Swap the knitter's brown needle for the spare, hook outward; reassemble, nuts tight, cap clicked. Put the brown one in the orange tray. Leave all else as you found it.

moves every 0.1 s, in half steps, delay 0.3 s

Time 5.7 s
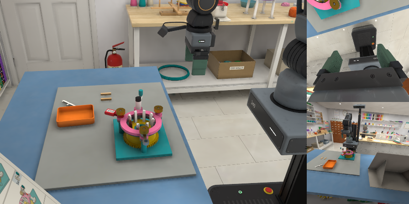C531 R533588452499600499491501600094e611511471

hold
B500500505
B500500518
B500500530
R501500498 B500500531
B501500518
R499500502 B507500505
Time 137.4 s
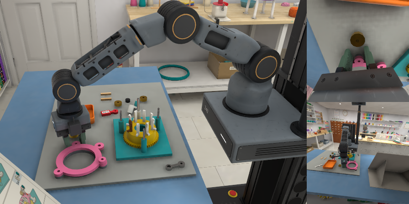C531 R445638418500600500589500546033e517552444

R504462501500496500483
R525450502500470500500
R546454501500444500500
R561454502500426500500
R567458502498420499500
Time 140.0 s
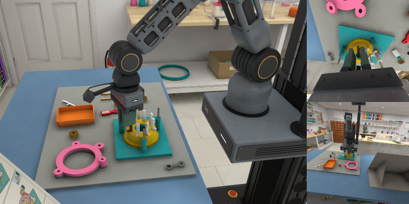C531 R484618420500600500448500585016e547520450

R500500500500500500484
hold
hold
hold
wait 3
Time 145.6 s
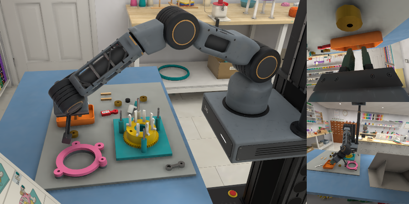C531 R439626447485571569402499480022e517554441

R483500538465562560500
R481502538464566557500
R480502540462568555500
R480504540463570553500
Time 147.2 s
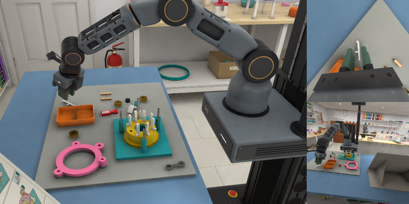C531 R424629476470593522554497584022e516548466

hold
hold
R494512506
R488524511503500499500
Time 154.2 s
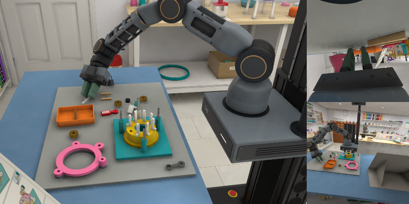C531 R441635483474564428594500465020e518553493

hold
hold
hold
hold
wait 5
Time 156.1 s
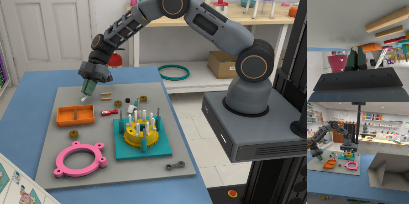C531 R441628479474573436595506468005e522544486

R500480445549486500500
R500482445547484497500
R500484445547484497500
R499486447548484495500
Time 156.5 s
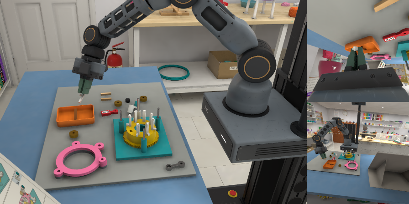C531 R441623469476588458596516478005e525537477

R499486447548484495500
R499488447547484493500
R501490448547484493500
R501496448548484491500
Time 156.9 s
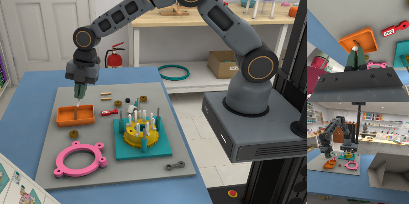C531 R441619456482598492598518497005e526534462

R499504447546486490500
R498516449544486490500
R500532462533488490500
R502544475522492493500
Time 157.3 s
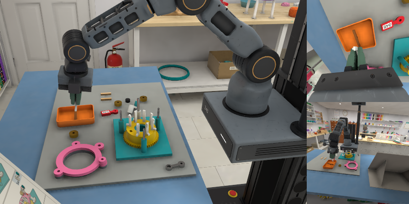C531 R442618445487596523599510514005e524539451

R501536490
R499520496
R500506500500500500500
R500502500
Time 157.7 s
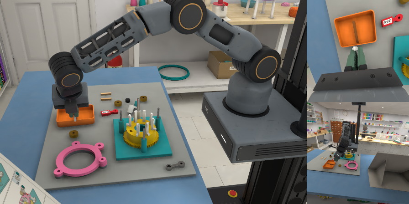C531 R442625437490590543598500522005e520548443

hold
hold
hold
R499502502
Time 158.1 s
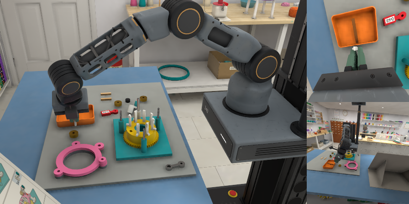C531 R442626437490590543598500522005e520549443

R500506506
R500508506
R498510506
R499510502
R499510502
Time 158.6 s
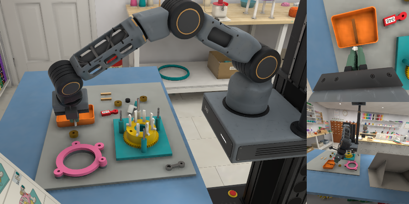C531 R441627438490590543598500522005e519549443

R500506500
R500504500
R500504500
R500504500
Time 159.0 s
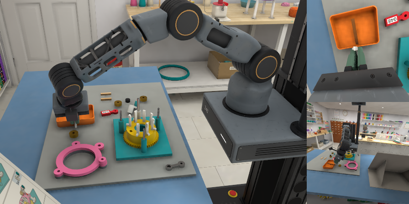C531 R441629438490590543598500522005e519550443

R500504500
R500504500
hold
R500500500
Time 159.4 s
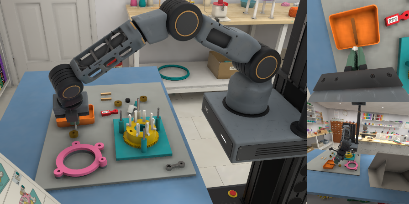C531 R441629438490590543598500522005e519550443

hold
hold
hold
hold
hold
R500500500500500500517
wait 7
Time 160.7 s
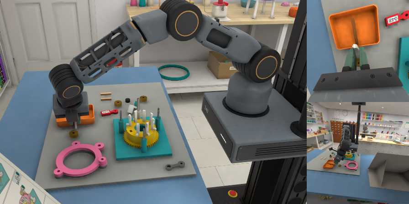C531 R441629438490590543598500522016e519550443

R502476494
R502454488498496499500
R500450494489474488500
R496462505481450475500
R492474512475434468500
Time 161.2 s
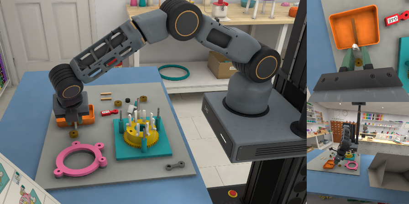C531 R441626438490590543598500522022e520548443

R492482512471426469500
R492488512469420473500
R491490514467418478500
R492492512465418484500
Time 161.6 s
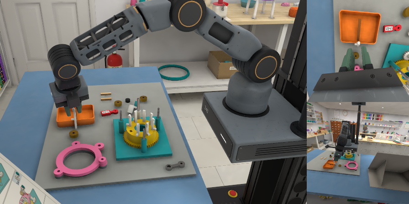C531 R441619438493596527582490556022e521544449

R492492512466418488500
R492496512464418494500
R492500512465422498500
R494508511470438502500
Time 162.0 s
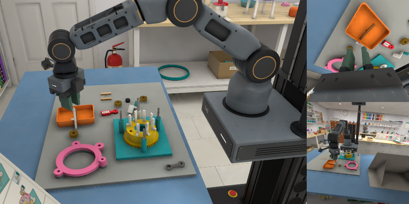C531 R439617441499600501535499594022e519544456

R497514508478454503500
R499514502489474502500
hold
R500502500
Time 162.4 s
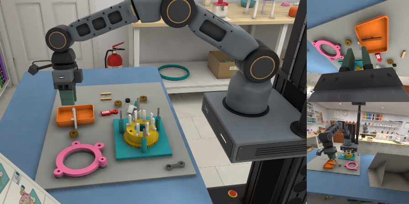C531 R437617443505598479486521597022e516548461

R500502500
hold
hold
R498506499494500498500
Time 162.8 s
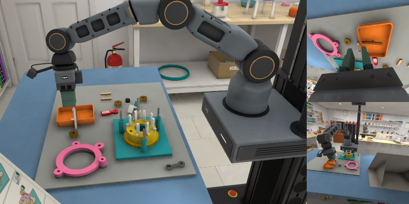C531 R437619443505597477479524595022e516548461

R497512501489500496500
R497520501489500496500
R499522497491500497500
R500522494
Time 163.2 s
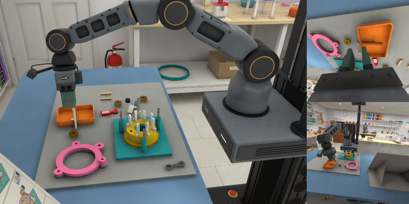C531 R437620443506596474479527594022e515550462

R501518496
hold
hold
R500500500
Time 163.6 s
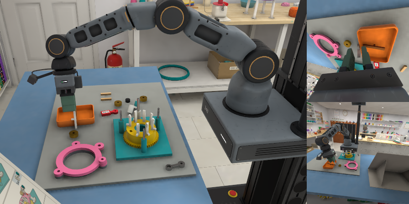C531 R437624443508595469480532593022e514552463

R500500500500500500478
hold
hold
hold
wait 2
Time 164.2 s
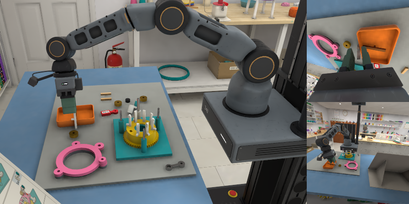C531 R437625442508595469479532592019e513552463

hold
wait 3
R500484500
R506470496500498500500
R536460483505492504500
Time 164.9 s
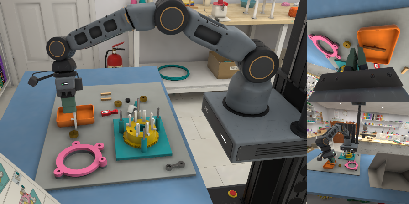C531 R437625442508595469479532592007e513552463

R571462465512486508500
R594462454518482510500
R601466452520480511500
R601470452518480508500
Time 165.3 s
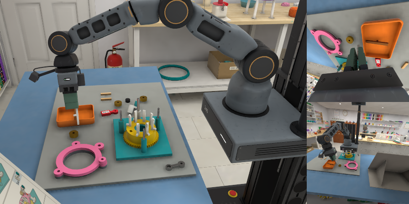C531 R442619440507596471476529592007e516547462

R603470451518480508500
R603472451519480506500
R599476451519480506500
R582492458517482506500
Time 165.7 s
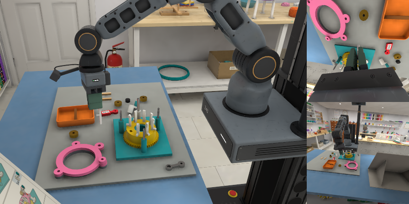C531 R465612429502599487460513591007e538525455

R561506470513488505500
R533512484506494500500
R513508494
hold
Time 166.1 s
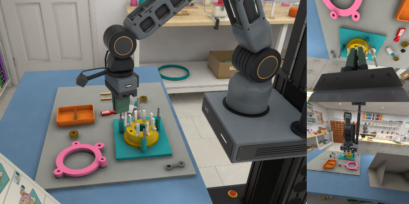C531 R483610420498600499449500586007e551518452

hold
hold
R500504500
R500508500
R500510500500498500500
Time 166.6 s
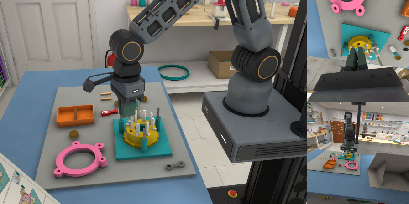C531 R484611420498600499448500585007e551518451

R500510500
R500510500
R500510500
R500510500
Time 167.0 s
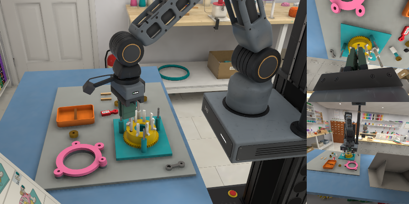C531 R484613420498600499447500585007e550518451

R500510500
R500510500
R500510500
R500512500
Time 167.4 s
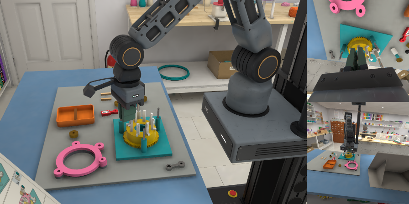C531 R484615420498600499447500585007e549519450

R500512500
R500510500
R499510502
R499510502
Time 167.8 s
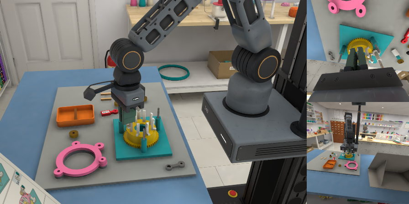C531 R484617420498600499447500585007e548520450

R500510500
R500508500
hold
R500502500
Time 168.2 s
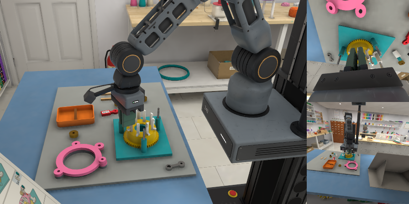C531 R484619420498600499447500585007e547520450

hold
hold
R500502500500500500510
R500502500500500500509
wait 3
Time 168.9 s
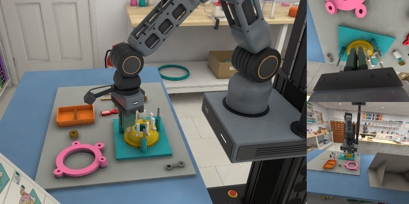C531 R484620420498600499447500585011e547520449

hold
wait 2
R500486500
R496472501500506500517
R475474500500530500500
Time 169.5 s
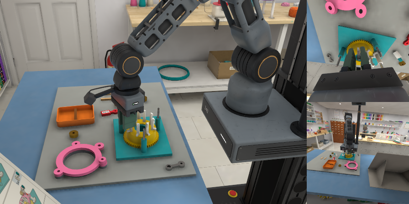C531 R484620420498600499447500585016e547520449

R452490498500558500500
R435510499500574500500
R433520498500580500500
R433526498500584500500
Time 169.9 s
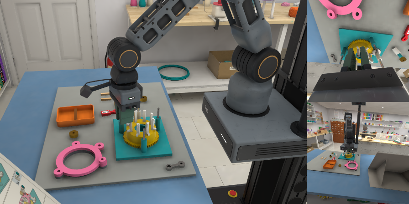C531 R479616419498600500466500594026e545521449

R431530498500584500500
R430532499500584500500
R430530499499582502500
R431530498499582502500
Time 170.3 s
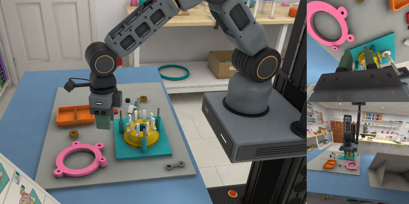C531 R467620419499600500517500598033e537527447

R433532498500580500500
R444532498500568500500
R458528498499552502500
R477520500499530502500
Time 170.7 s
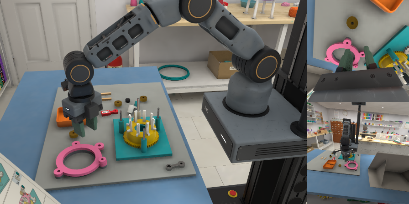C531 R451627419500600500575500567033e523542445

R491512501
R500506500
hold
hold
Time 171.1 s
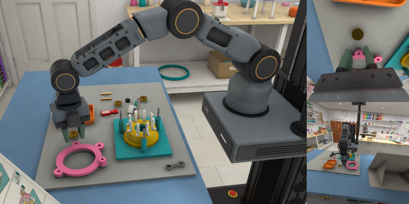C531 R445632419500600500589500546033e519549444

hold
R500488500
R500478500
R500484500
R500500500
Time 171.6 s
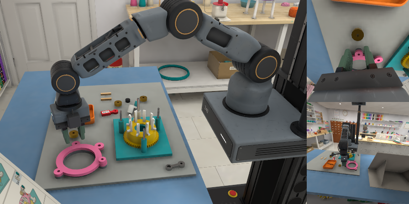C531 R445631418500600500589500546033e519549444

hold
R500504500
hold
hold
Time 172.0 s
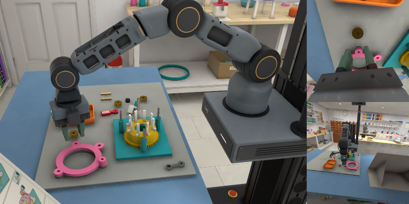C531 R445630418500600500589500546033e519548444

R500512500
R499524502500498500500
R499532502
R500526500
R500516500
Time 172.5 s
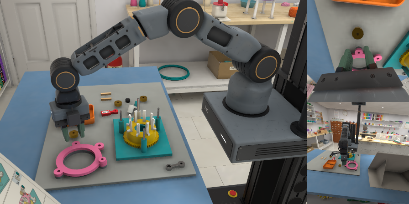C531 R445631418500600500589500547033e519549444

hold
hold
R500498500500500500467
hold
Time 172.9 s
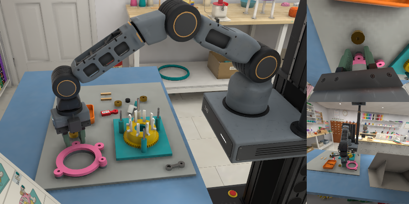C531 R445636419500600500588500547033e518551444

hold
hold
hold
hold
hold
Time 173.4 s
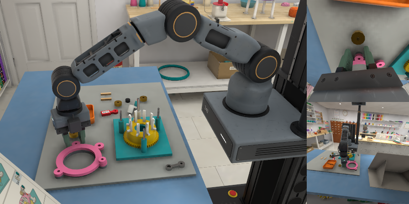C531 R445636419500600500588500547028e518551444

hold
R500496500
R503488497
R520478479500494500500
R538474456500486500500
R556480437500480500500
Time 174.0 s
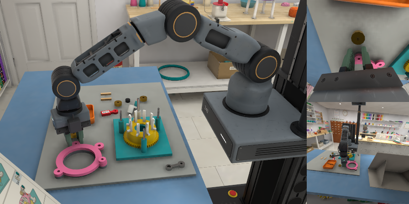C531 R445635419500600500588500547021e518550444

R563490426501476498500
R566496423501474498500
R566498423500474500500
R568498424500476500500
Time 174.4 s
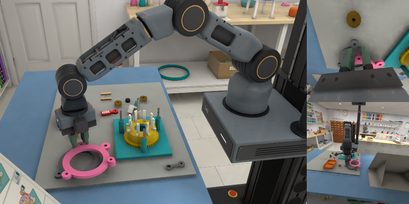C531 R452631411499600500584500554021e523545441

R568500424498476499500
R566502423499474497500
R566504425500474500500
R563512426500476500500
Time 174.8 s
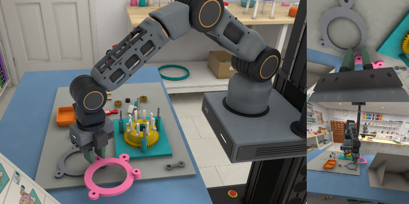C531 R468631393499600501571500570021e531540432

R559522433500480500500
R541532453501486498500
R522536474498492499500
R508530490498496499500
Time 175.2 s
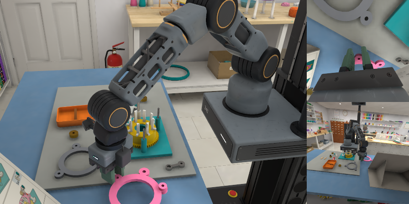C531 R482633377499600501557500582021e537541424

R503520499500498500512
R500510500
hold
hold
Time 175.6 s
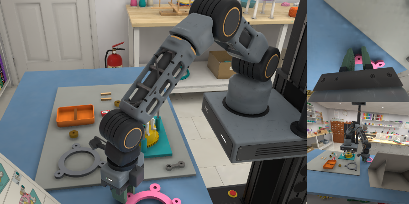C531 R486639372499600501552499585021e537544421

hold
hold
hold
hold
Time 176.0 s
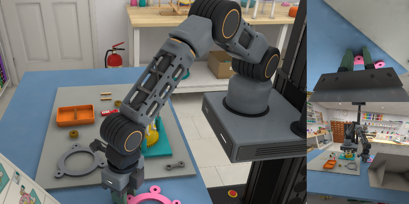C531 R486640372499600501552500585031e537544421

R500486500
R496474505500502500500
R476464528498510499500
R454464554498518499500
R437474572500522500500
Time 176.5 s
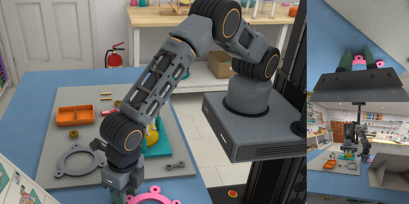C531 R486639372499600501552500585033e537544421

R431484578500526500500
R428492581500528500500
R427492583500526500500
R429494584500526500500
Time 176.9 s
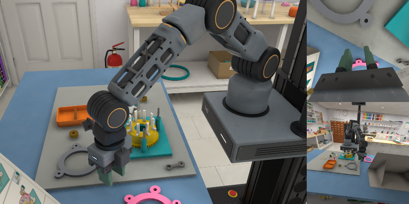C531 R476632383499600500563500578033e535540427

R429492584500528500500
R429494584500528500500
R430496580500526500500
R439502568500522500500
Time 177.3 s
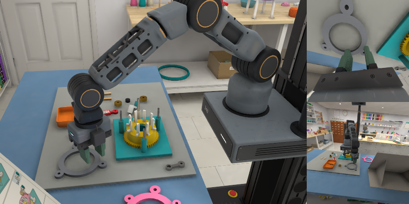C531 R461631401500600500577500564033e528542435

R452506553500518500500
R475508530
R492508510
R500506500
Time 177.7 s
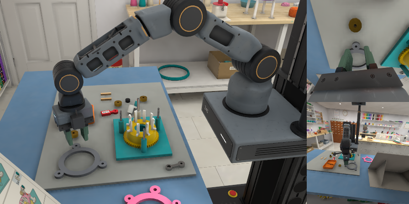C531 R446631417500600499588500548033e519548444

hold
R500500500
hold
R500502500
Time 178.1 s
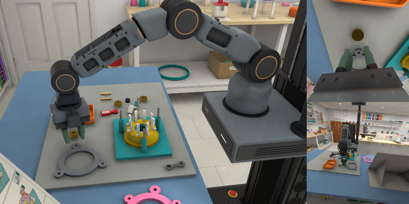C531 R445632419500600500588500547033e519549444

R500512500
R500524500
R500528500
R500526500
R500514500
hold
